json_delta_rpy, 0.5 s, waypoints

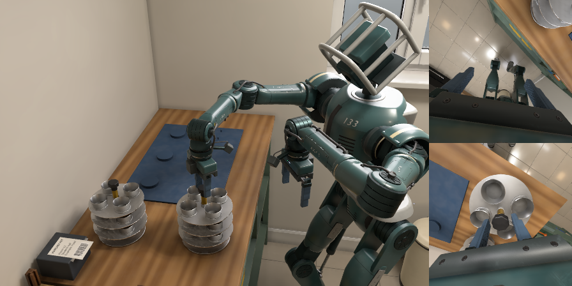R 568 -17 204, 0 -2 -100, -19 98 -2, 46. L 329 126 235, 0 0 -100, 0 -100 0, 110. Base. Camera 839 1053 1021, -24 -83 -51, -95 30 -4

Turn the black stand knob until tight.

{"right": {"position": {"x": -0.1, "y": 0.1, "z": -0.2}, "rotation": {"roll": 0.0, "pitch": 0.1, "yaw": 0.3}, "grip": 0.02}, "base": {"forward": 0.0, "left": -0.1, "turn_left": 0.0}}
